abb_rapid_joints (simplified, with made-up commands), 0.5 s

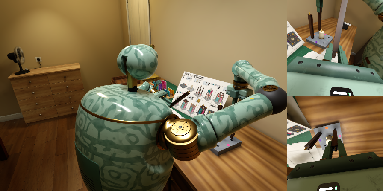R joints 120 33 -100 77 143 -115 97, 583 -216 214, -1 0 -100, -29 -96 0, 17. L joints 47 50 -33 114 141 -70 -35, 450 106 191, -2 -96 -26, -100 1 2, 17. Torso joints 258. Base. Camera -297 -507 660, 61 69 -39, 73 -68 -6
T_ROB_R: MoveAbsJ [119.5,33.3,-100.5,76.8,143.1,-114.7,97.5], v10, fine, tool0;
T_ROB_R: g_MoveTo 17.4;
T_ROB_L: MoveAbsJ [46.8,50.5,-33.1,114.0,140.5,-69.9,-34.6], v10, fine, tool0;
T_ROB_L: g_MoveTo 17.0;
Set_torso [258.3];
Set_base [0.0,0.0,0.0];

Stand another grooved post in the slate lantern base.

T_ROB_R: MoveAbsJ [118.5,34.0,-100.3,77.7,141.7,-113.2,97.4], v20, fine, tool0;
T_ROB_R: g_MoveTo 0.4;
T_ROB_L: g_MoveTo 0.1;
Set_base [0.1,-0.1,0.0];
